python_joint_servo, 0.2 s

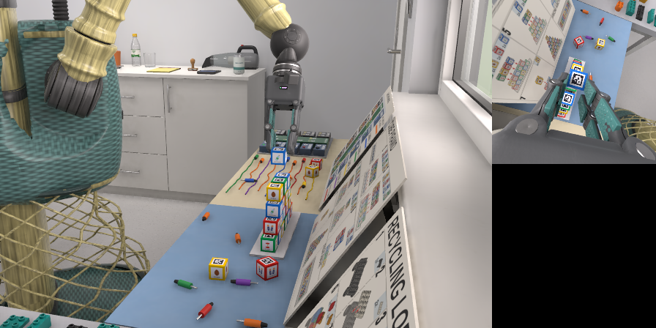R joints 156 5 -38 117 -27 -41 -75, 490 -640 899, -23 -40 -89, -86 51 -1, 29. Torso joints 432. Base. Camera 111 -1584 1168, 29 91 -29, 95 -30 0
arm.servo_j([2.720, 0.094, -0.658, 2.038, -0.464, -0.707, -1.315])
arm.gripper.move(0.029)
torso.move(0.432)
base.move(0.000, 0.000, 0.000)

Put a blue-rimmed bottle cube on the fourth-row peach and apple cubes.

arm.servo_j([2.702, 0.107, -0.682, 2.035, -0.469, -0.693, -1.303])
arm.gripper.move(0.019)
